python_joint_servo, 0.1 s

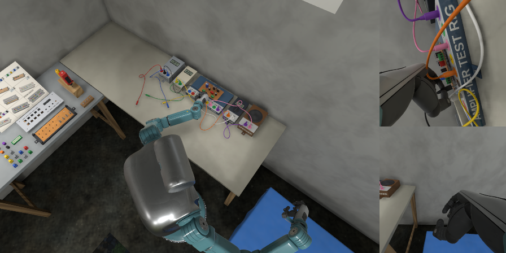R joints 38 48 0 96 72 -85 21, 521 -349 261, -1 50 -86, 100 2 0, 9, tips 17 30 107, 18 64 108, 6 43 74. L joints 9 36 -9 91 -34 -59 11, 489 557 72, 4 90 -44, -99 -2 -12, 0, tips 18 -35 106, 19 -56 108, 7 -45 62. Torso joints 375. Base. Camera 36 -300 1527, 17 41 -90, 89 -45 -3
right.servo_j([0.658, 0.830, -0.006, 1.671, 1.252, -1.476, 0.362])
right.gripper.move(0.009)
right.move_thumb(0.017, 0.030, 0.107)
right.move_index(0.018, 0.064, 0.108)
right.move_middle(0.006, 0.043, 0.074)
left.servo_j([0.165, 0.621, -0.162, 1.596, -0.597, -1.034, 0.190])
left.gripper.move(0.000)
left.move_thumb(0.018, -0.035, 0.106)
left.move_index(0.019, -0.056, 0.108)
left.move_middle(0.007, -0.045, 0.062)
torso.move(0.375)
base.move(0.000, 0.000, 0.000)

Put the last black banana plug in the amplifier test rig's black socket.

left.servo_j([0.166, 0.617, -0.164, 1.587, -0.604, -1.027, 0.196])
left.move_thumb(0.018, -0.042, 0.102)
left.move_index(0.020, -0.050, 0.104)
